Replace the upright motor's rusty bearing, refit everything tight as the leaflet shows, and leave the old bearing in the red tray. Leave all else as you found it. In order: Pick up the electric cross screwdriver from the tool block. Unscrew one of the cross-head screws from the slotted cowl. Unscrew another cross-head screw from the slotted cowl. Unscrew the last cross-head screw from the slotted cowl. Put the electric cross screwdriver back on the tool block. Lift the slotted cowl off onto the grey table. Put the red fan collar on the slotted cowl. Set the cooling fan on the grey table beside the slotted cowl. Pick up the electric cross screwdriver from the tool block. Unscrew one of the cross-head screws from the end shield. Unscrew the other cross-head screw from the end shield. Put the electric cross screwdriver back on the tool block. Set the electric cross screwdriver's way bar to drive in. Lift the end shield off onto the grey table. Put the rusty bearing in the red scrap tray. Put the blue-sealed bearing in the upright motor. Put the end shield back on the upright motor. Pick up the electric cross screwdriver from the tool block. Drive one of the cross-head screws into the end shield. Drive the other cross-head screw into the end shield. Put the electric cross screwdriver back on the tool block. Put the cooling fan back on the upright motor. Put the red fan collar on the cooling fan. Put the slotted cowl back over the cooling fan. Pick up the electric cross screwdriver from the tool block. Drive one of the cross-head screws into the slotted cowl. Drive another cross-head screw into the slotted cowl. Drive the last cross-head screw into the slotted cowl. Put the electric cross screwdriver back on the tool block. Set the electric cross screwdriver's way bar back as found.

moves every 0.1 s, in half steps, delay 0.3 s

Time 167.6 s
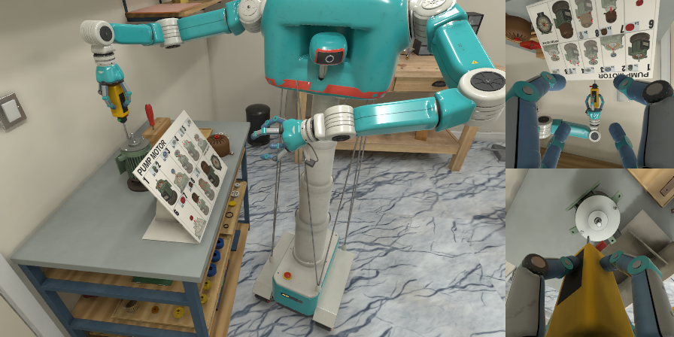C534 R382593482500600500597500478035t500476621i523500621m500525622r474500622e418552543 L502603427420542542494564423070t500542623i542500623m500459623r458500623e615564399

R492496569499508498500i467503478m499464475r537503476
R479498559500506500500i467503478m499464475r537503476
R484504538500504500500i467503478m499464475r537503476
R493508520i467503478m499464475r537503476
R496504508i467503478m499464475r537503476
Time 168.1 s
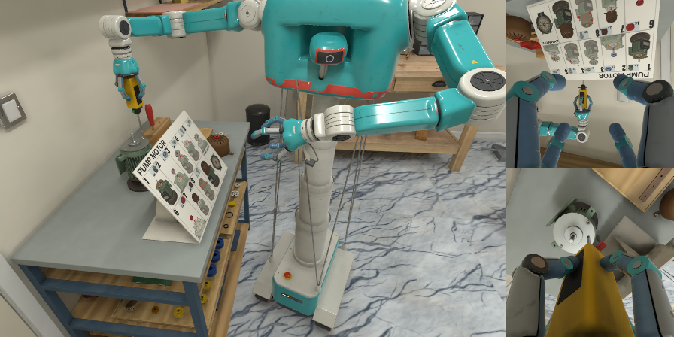C534 R388592498500600500596500470035t500476621i523500621m500525622r474500622e421547561 L502603427420542542494564423070t500542623i542500623m500458623r458500623e615564399

Ri467503478m499464475r537503476
Ri467503478m499464475r537503476
Ri467503478m499464475r537503476
R501496502i467503478m499464475r537503476
R499502503i467503478m499464475r537503476
R499506503501502502500i467503479m499463475r537503477
R501508502t500522488i467503479m499463475r537503477
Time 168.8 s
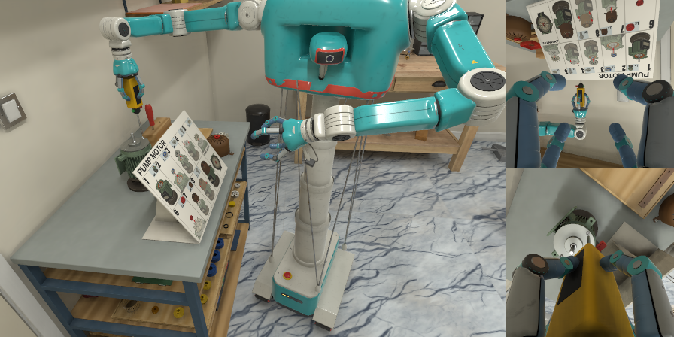C534 R386594502500600500595499469035t500476621i523500621m500525622r474500622e422546565 L502603427420542542494564423070t500542623i542500623m500458623r458500623e615564399

R501508502500500500500i467503479m499463475r537503477
R501508502i467503479m499463475r537503477
R503508501i467503479m499463475r537503477
R503510501i467503479m499463475r537503477
R503512503i467503479m499463475r537503477
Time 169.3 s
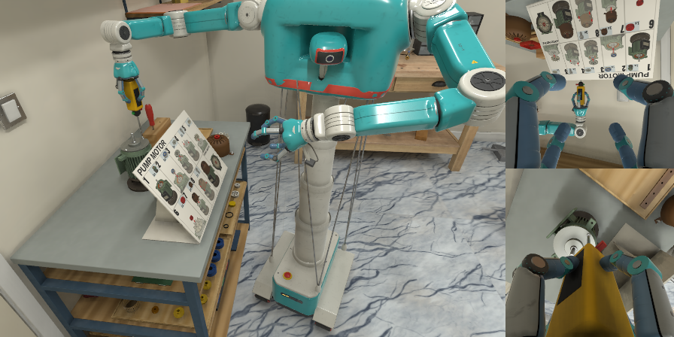C534 R386597502500600500595500469035t500476621i523500621m500525622r474500622e422547565 L502603427420542542494564423070t500542623i542500623m500458623r458500623e615564399

R501512504i467503479m499463475r537503477
Ri467503479m499463475r537503477
Ri467503479m499463475r537503477
Ri467503479m499463475r537503477
Ri467503479m499463475r537503477
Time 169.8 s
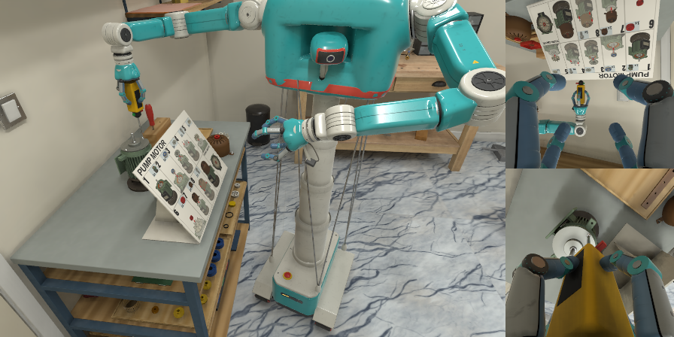C534 R386598502499600500595500469035t500476621i523500621m500525622r474500622e422548565 L502603427420542542494564423070t500542623i542500623m500458623r458500623e615564399

R501512502i467503479m499463475r537503477
R501514502i467503479m499463475r537503477
Ri467504479m499463475r537504477
R501514504i467504479m499463475r537504477
Ri467504479m499463475r537504477
